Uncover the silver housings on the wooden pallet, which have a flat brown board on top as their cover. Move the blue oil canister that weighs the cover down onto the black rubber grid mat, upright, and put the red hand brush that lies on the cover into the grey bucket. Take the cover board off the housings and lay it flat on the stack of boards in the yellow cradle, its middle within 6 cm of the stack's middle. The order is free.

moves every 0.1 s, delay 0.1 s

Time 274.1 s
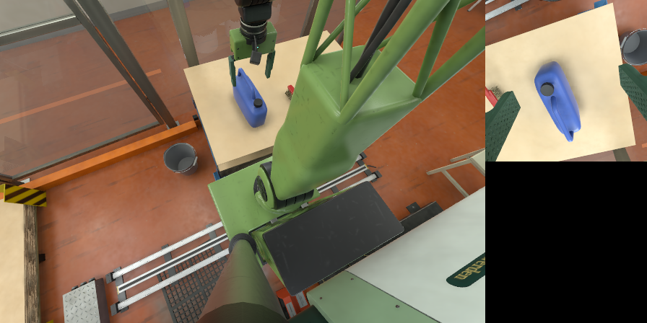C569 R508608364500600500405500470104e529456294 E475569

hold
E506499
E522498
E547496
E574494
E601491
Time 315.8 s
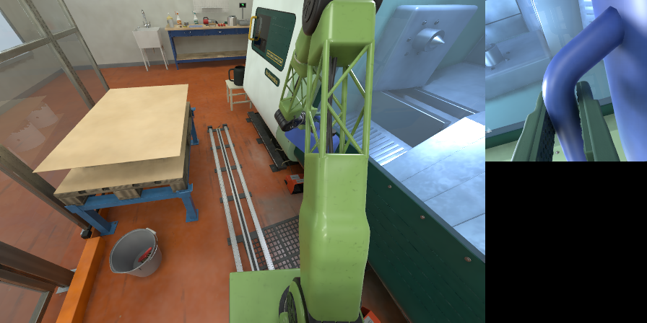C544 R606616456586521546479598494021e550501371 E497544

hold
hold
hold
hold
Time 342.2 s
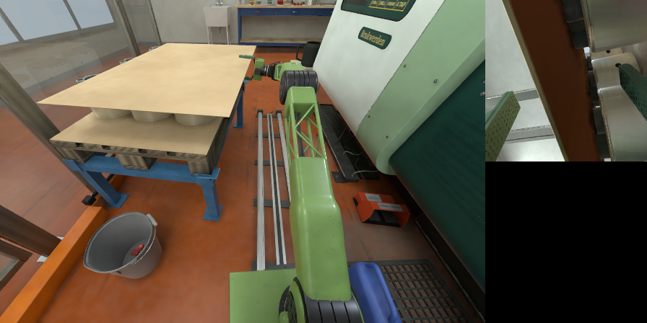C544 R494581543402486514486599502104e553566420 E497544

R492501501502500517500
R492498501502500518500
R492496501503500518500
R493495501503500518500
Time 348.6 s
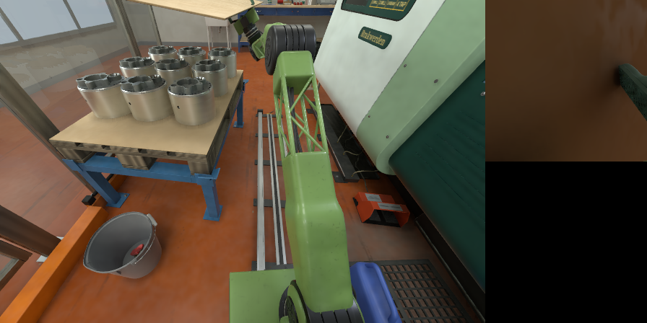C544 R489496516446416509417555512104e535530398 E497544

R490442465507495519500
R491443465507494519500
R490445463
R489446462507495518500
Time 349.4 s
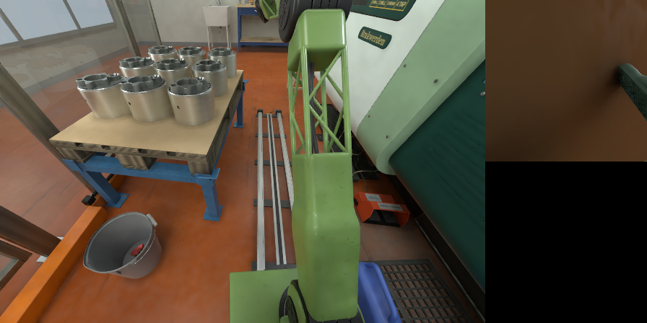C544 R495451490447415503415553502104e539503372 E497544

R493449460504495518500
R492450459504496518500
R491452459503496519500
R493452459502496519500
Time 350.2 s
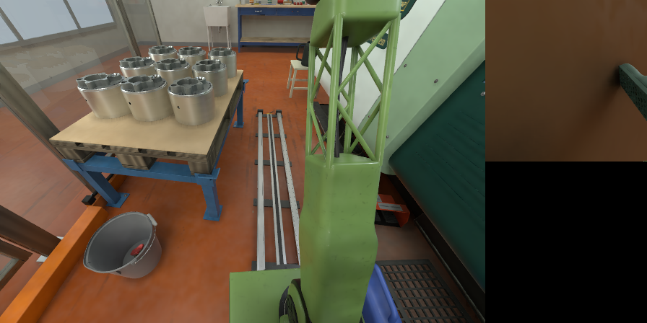C544 R504415460450414494415551485104e543488351 E497544

R495458456497495519500
R499459456496496520500
R501460456494496520500
R501462456493496520500
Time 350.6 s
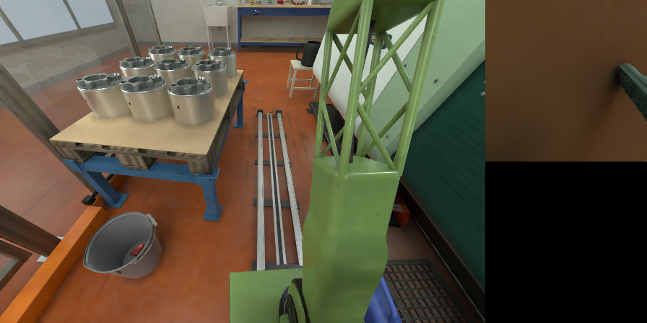C544 R510400441453413487417549472104e545481338 E497544

R504463456492496520500
R506465456491495521500
R507468457490496521500
R506471460489496521500
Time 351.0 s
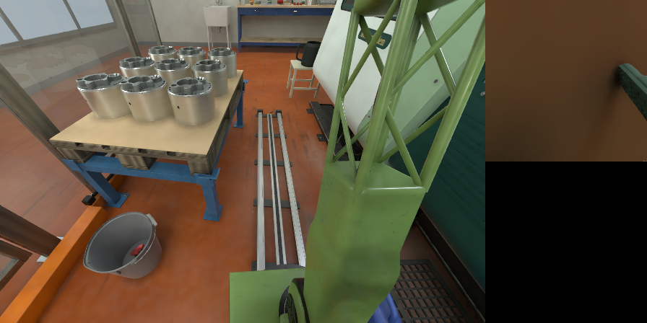C544 R518388419458411480424546455104e547473319 E497544

R507475465488498521500
R508476469487499521500
R506479473486501521500
R507480476485502521500
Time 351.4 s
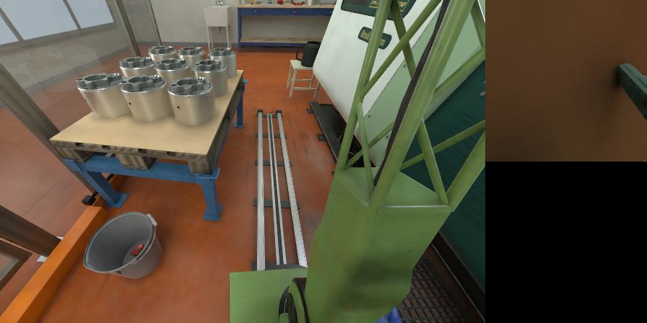C544 R524383403463411474431545444104e548469308 E497544

R505482480484502521500
R505482484484503521500
R503483488483503521500
R502483491483503521500
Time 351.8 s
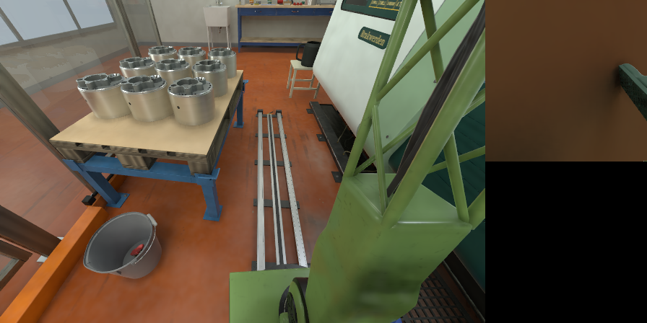C544 R527382394465411472434545440104e548467300 E497544

R502483493483503520500
R500483496
R499484500483503520500
hold
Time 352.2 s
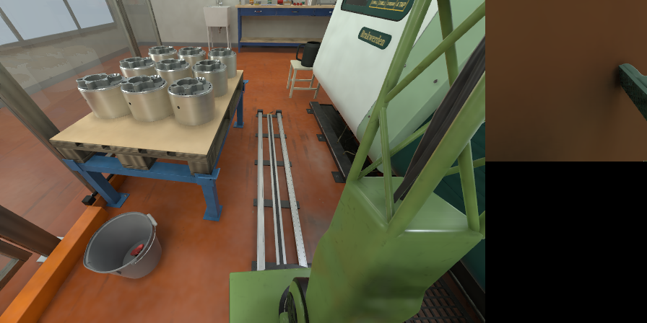C544 R529382391466410471433544440104e548466297 E497544

hold
hold
hold
hold
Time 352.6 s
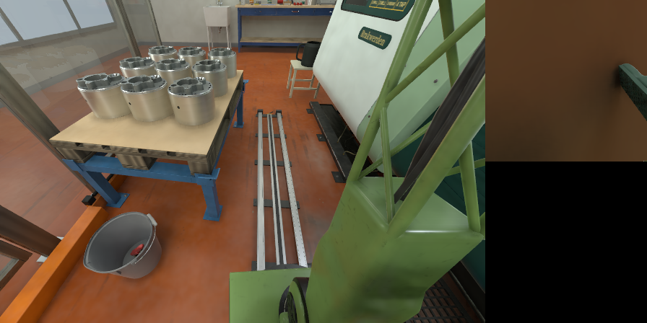C544 R529382391467410471432544441104e548466297 E497544

hold
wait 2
B500500502
B500500505
B499500507
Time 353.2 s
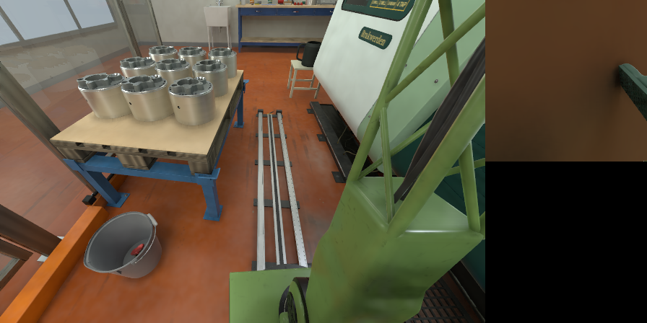C544 R529382391467410472433544441104e548466297 E497544

B499500508
B499500509
B499500511
B499501512
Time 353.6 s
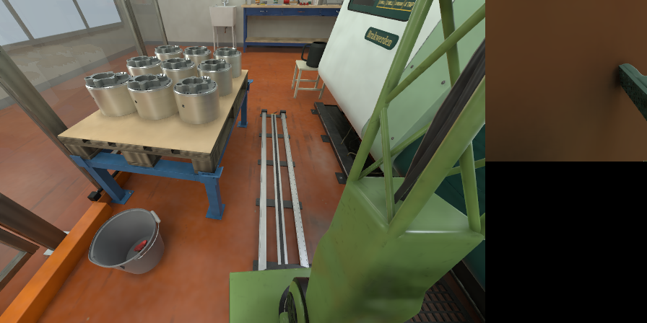C544 R529382391467410472433544440104e549466297 E497544

B499501513
B499500514
B498500516
B498500516
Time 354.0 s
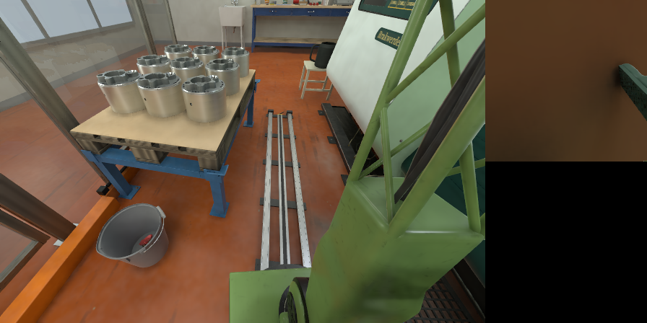C544 R529382391467410472433544440104e549466297 E497544

B498500517
B499500517
B498501518
B498501518
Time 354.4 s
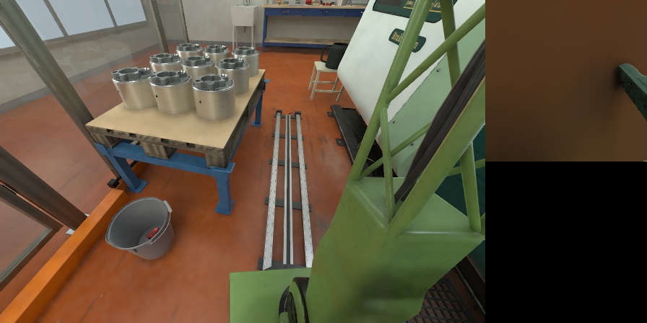C544 R529382391467410472433544440104e549466296 E497544

B498500517
B498500517
B498501517
B498501517
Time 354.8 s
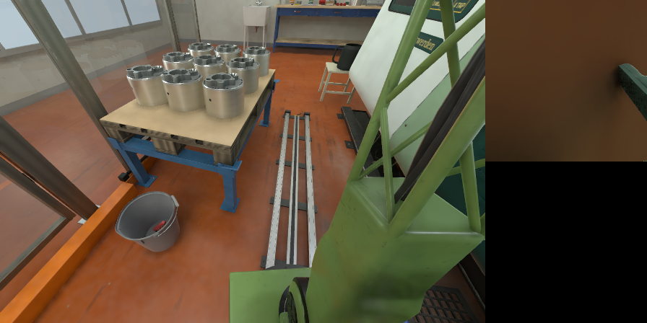C544 R529382391467410472433544440104e549466297 E497544

B498500516
B498500515
B499501514
B499501513
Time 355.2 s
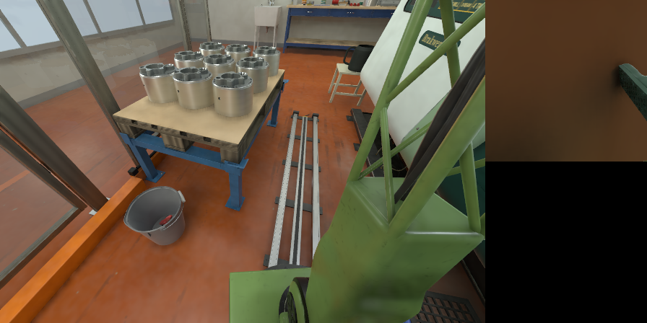C544 R529382391467410471433544440104e548466297 E497544

B498500512
B498500511
B499501509
B500501508
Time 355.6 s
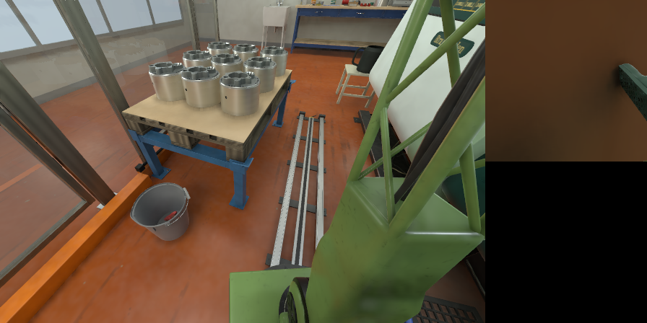C544 R529382391467410471433544440104e549466297 E497544

B499500506
B499500505
hold
hold
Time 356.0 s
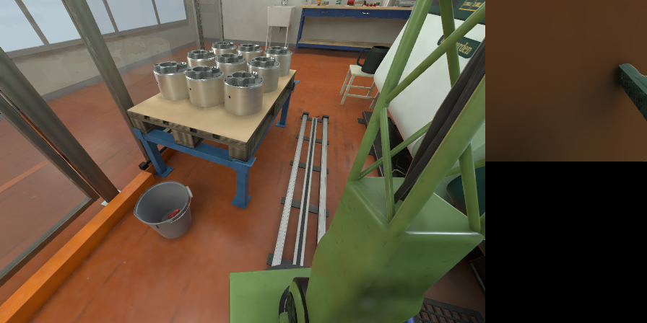C544 R529382391467410471433544440104e548466297 E497544

B500500501
B500500503
B499500504
B499500506
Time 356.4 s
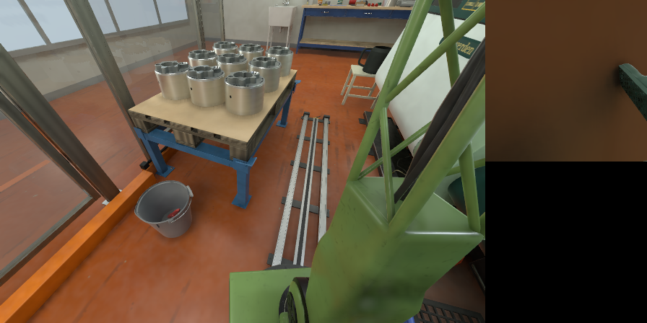C544 R529382391467410472432544441104e548466297 E497544

B499501507
B499501509
B499500511
B499500512
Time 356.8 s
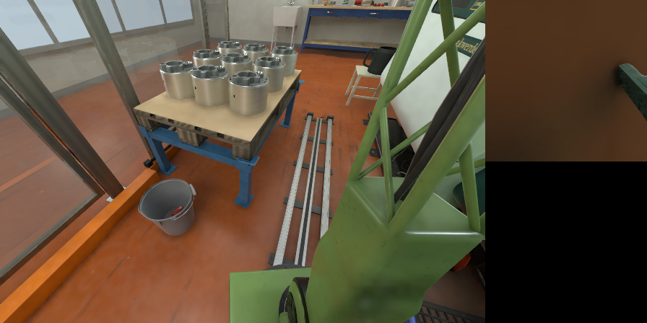C544 R529382391467410472433544441104e549466297 E497544

B498501513
B498501514
B498501516
B498501516
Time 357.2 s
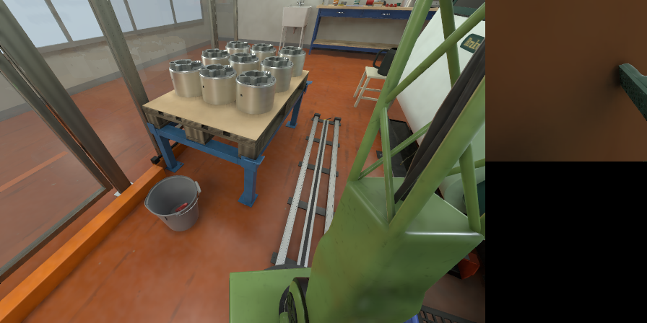C544 R529382391467410472433544440104e548466296 E497544

B497501517
B497501517
B498502517
B498502517
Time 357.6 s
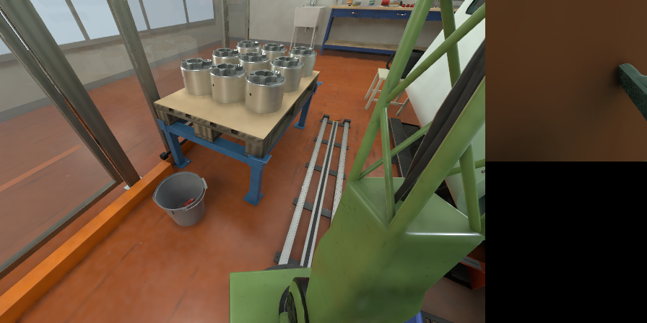C544 R529382391467410472433544440104e548466296 E497544

B497501518
B497501518
B498502517
B498502516
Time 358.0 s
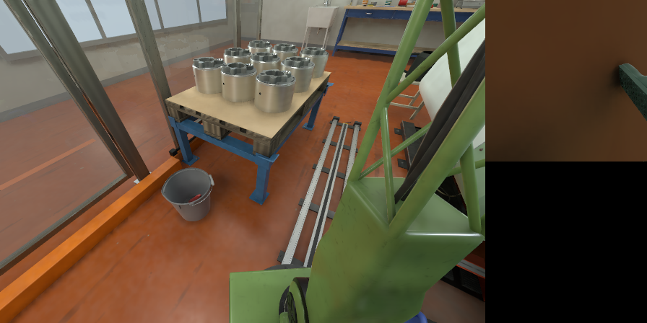C544 R529382391467410472433544440104e548466296 E497544

B498501515
B498501514
B498501513
B498501512
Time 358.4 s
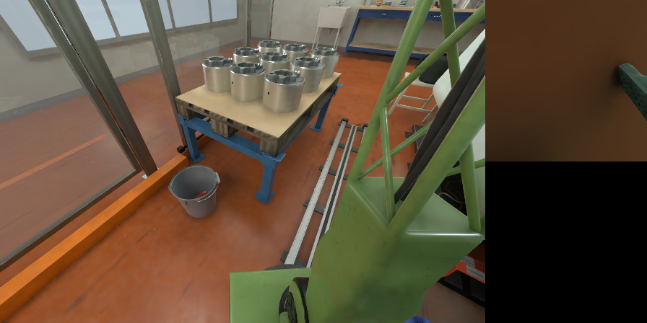C544 R529382391467410471433544440104e548466297 E497544

B499501511
B499501510
B499501508
R496484502 B499501506
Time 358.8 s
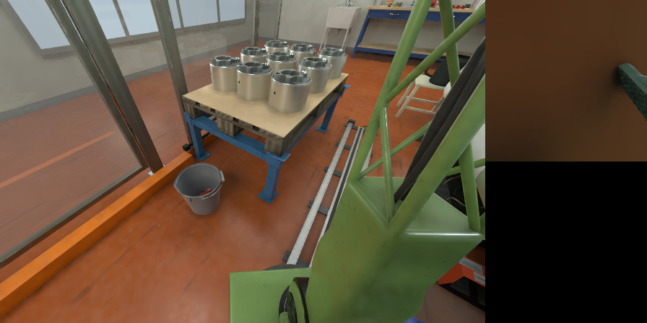C544 R529382391467410472433544440104e549466297 E497544

B499500504
hold
B500501501
B500501502
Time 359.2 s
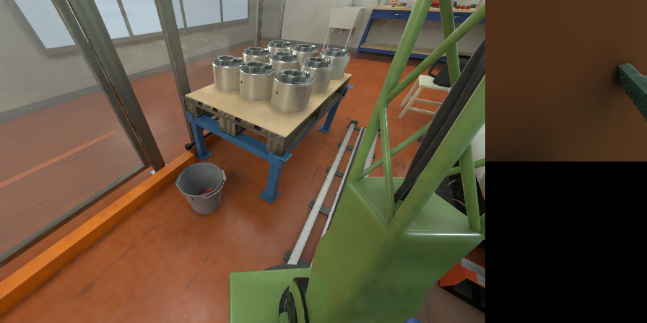C544 R529382391467410471433544440104e548466297 E497544

B500500503
B499500504
B499501506
B499501508
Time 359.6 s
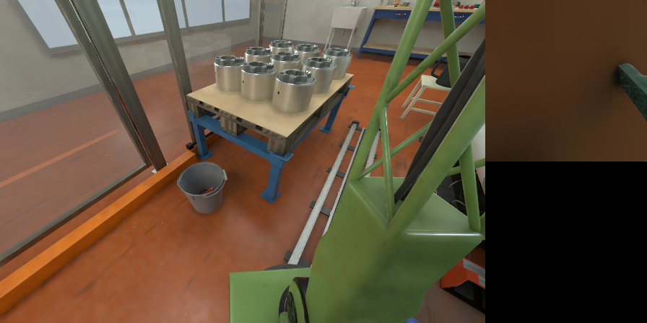C544 R529382391467410472432544441104e548466297 E497544

B499501510
B499501511
B498501512
B498502513
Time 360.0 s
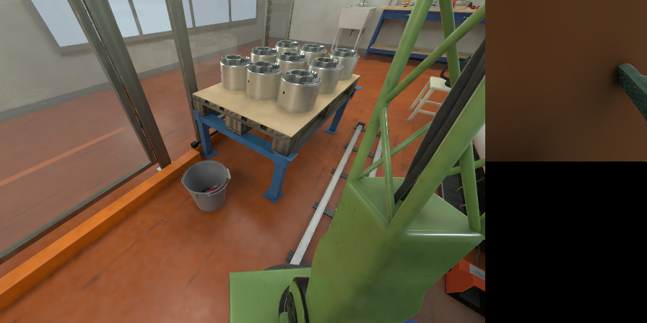C544 R529382391467410472433544440104e549466297 E497544

B498502515
B497502516
B498502516
B498502517
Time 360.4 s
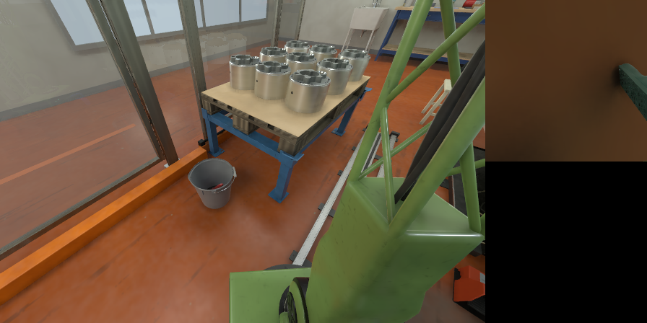C544 R529382391467410472433544440104e549466297 E497544

B498502517
B497503517
B497502518
B498502518
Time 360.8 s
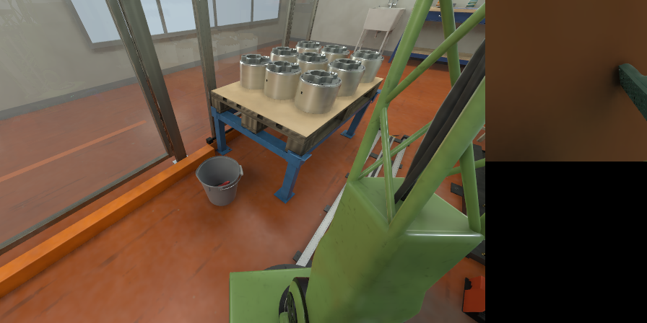C544 R529382391467410472433544440104e549466297 E497544

B498503517
B497503516
B498502516
B498502515
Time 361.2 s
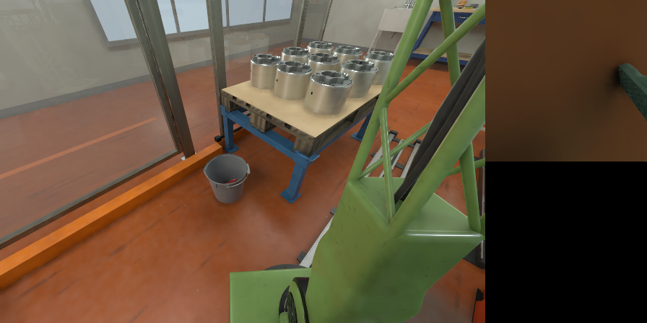C544 R529382391467410472433544440104e549466297 E497544

B498502514
B498502513
B499502512
B499502511
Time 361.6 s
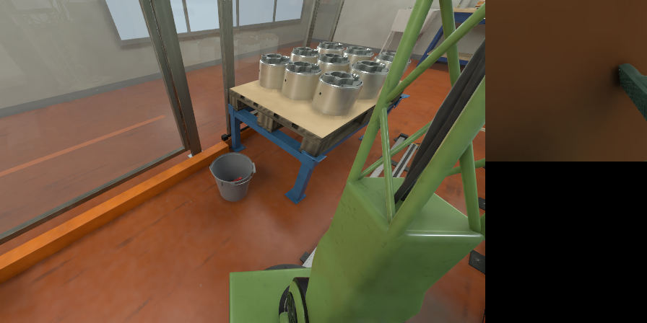C544 R529382391467410471433544440104e549466297 E497544

B499501509
B499501507
B499501506
B499501505
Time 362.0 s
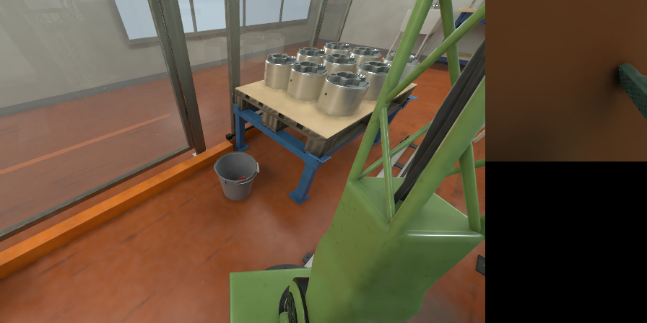C544 R529382391467410472433544440104e548466297 E497544

hold
hold
B500500501
B500500503
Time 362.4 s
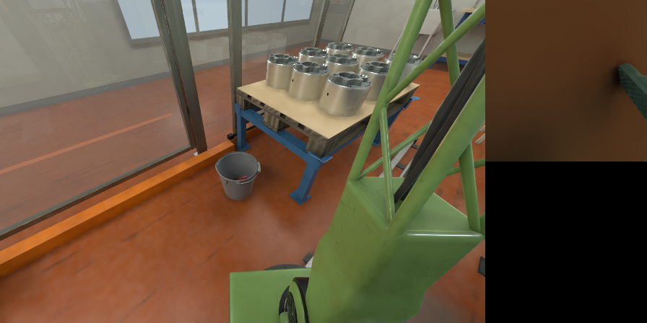C544 R529382391467410472433544440104e548466297 E497544

B499501505
B499501507
B499502508
B499502510
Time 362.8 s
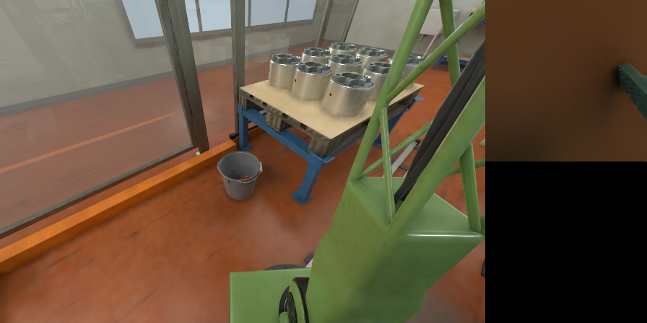C544 R529382391467410471433544441104e548466296 E497544

B498502511
B498502513
B499502514
B499502515
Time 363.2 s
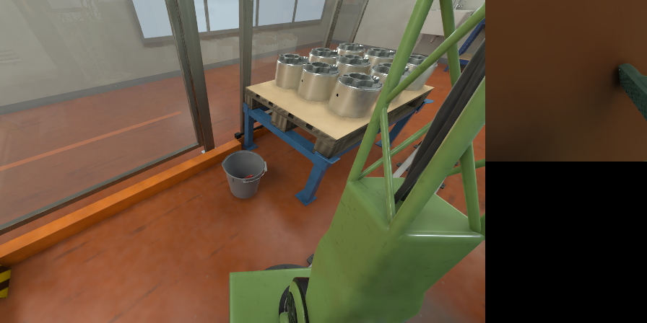C544 R529382391467410472433544440104e548466296 E497544

B498503515
B498503516
B498503517
B498503518
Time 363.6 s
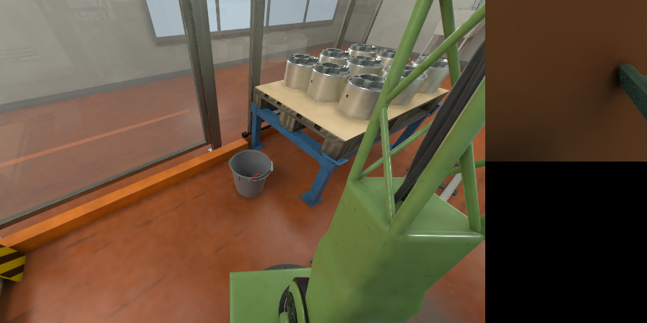C544 R529382391467410472433544440104e549466297 E497544

B498503518
B498503517
B498504517
B498504517
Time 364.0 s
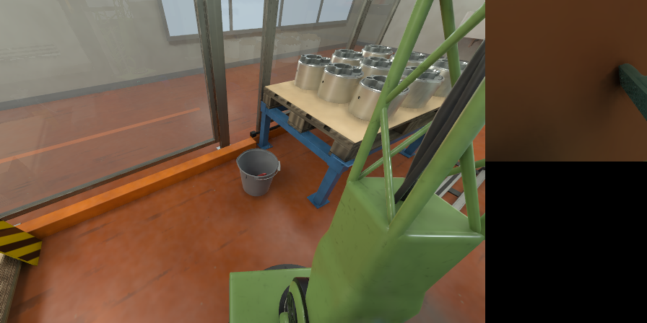C544 R529382391467410472433544440104e549466296 E497544

B498503517
B499503516
B499503514
B498502513
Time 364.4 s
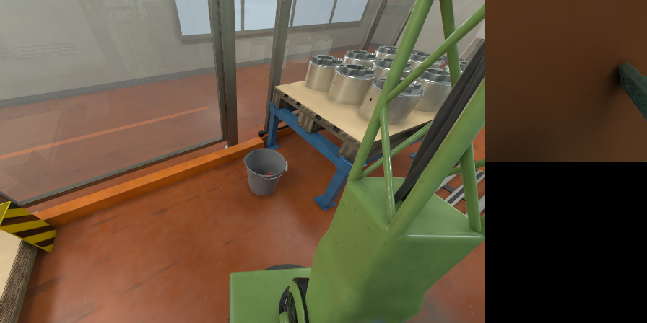C544 R529382391467410472433544440104e548466296 E497544

B499502512
B500502512
B499502510
B499502508
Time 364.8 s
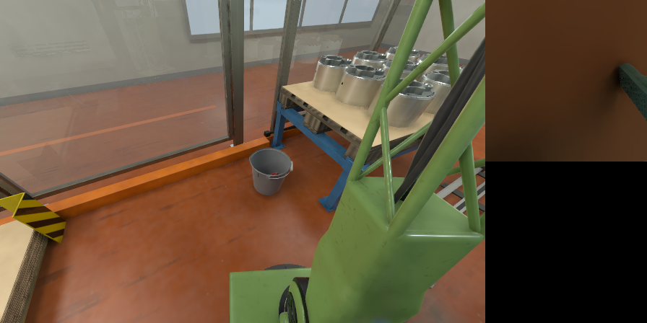C544 R529382391467410472433544440104e549466297 E497544

B499502506
B499501505
B500501503
hold
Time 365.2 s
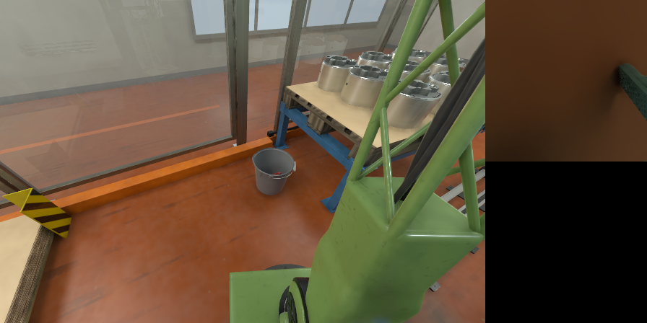C544 R529382391467410471433544440104e548466297 E497544

B500500501
B500500503
B500501504
B499501506
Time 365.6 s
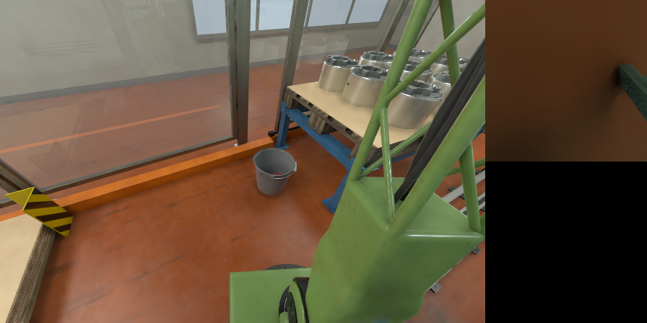C544 R529382391467410472432544441104e549466297 E497544

B499501508
B500502509
B499503510
B498503512
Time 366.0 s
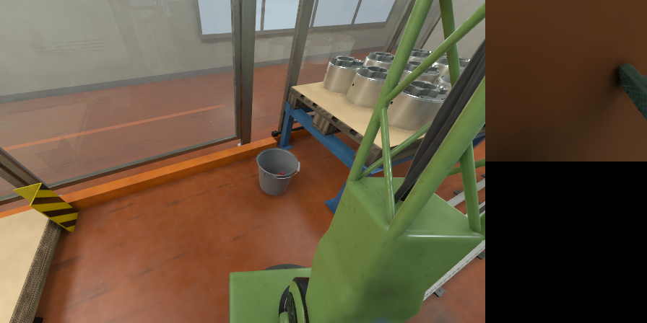C544 R529382391467410472433544440104e548466297 E497544

B499503514
B499503515
B499503515
B499503516
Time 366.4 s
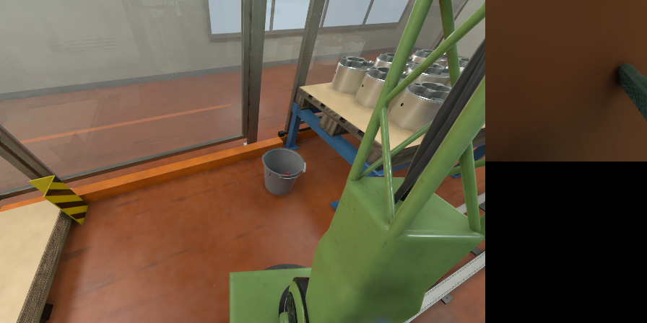C544 R529382391467410472433544440104e549466297 E497544

B499503516
B499504517
B499504518
B499504518
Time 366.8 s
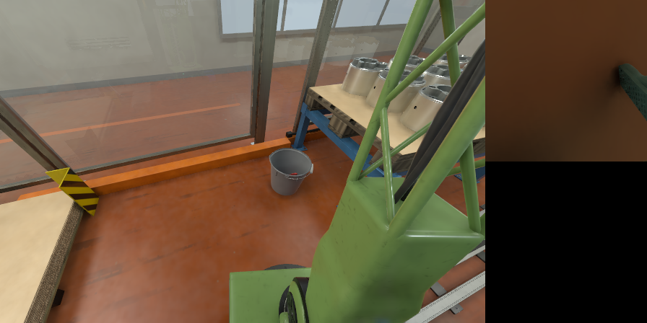C544 R529382391467410472433544440104e548466296 E497544

B499503517
B499503517
B499504517
B499504516
